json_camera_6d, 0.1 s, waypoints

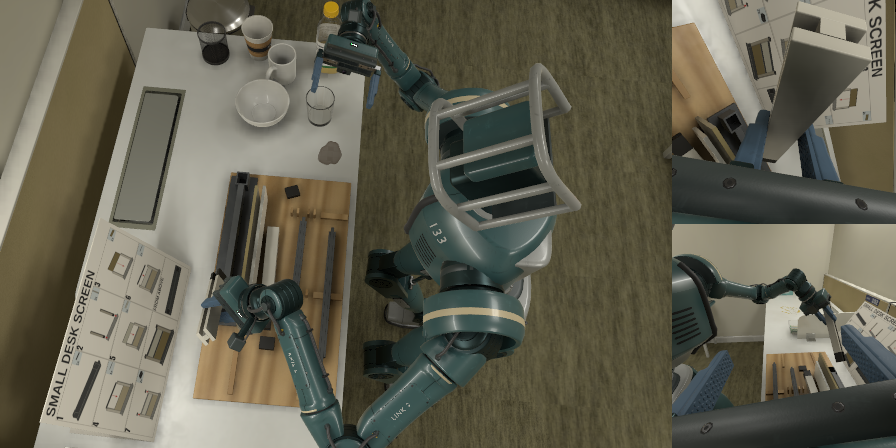R 14 -271 1240, -16 92 -35, -95 -24 -19, 110. L -246 174 1203, -72 19 67, -53 -77 -35, 30. Base. Camera 1443, 4 -41 -91
{"right": {"position": [0.014, -0.271, 1.240], "rotation": [0.262, -0.299, -0.918, -0.951, -0.240, -0.194], "gripper": 0.110}, "left": {"position": [-0.246, 0.174, 1.203], "rotation": [-0.452, 0.605, -0.656, -0.531, -0.773, -0.347], "gripper": 0.030}, "base": [0.000, 0.000, 0.000]}

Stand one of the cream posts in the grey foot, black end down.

{"right": {"position": [0.014, -0.271, 1.239], "rotation": [0.262, -0.299, -0.918, -0.951, -0.240, -0.194], "gripper": 0.110}, "left": {"position": [-0.260, 0.154, 1.195], "rotation": [-0.607, 0.326, -0.725, -0.340, -0.931, -0.133], "gripper": 0.000}, "base": [0.000, 0.000, 0.000]}
